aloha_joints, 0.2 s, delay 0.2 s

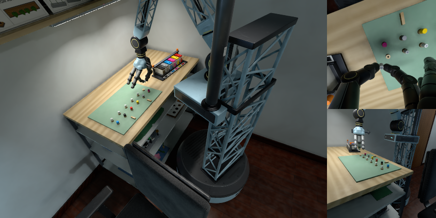R joints -20 27 4 127 4 24 -70, 526 219 907, 1 6 -100, 1 100 6, 7, tips 0 -17 175, 30 115 165, 0 14 177, -30 115 165. Torso joints 516. Base. Camera -406 684 1606, 60 -38 -70, -61 -79 -9
[-0.354, 0.478, 0.062, 2.216, 0.071, 0.419, -1.219, 0.05, 0.000, -0.017, 0.175, 0.030, 0.115, 0.165, 0.000, 0.014, 0.177, -0.030, 0.115, 0.165, 0.516, 0.000, 0.000, 0.000]

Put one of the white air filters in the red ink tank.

[-0.160, 0.437, 0.061, 2.223, 0.082, 0.469, -1.421, 0.00, 0.000, -0.007, 0.171, 0.030, 0.105, 0.172, 0.000, -0.002, 0.170, -0.030, 0.101, 0.174, 0.516, 0.000, 0.000, 0.000]
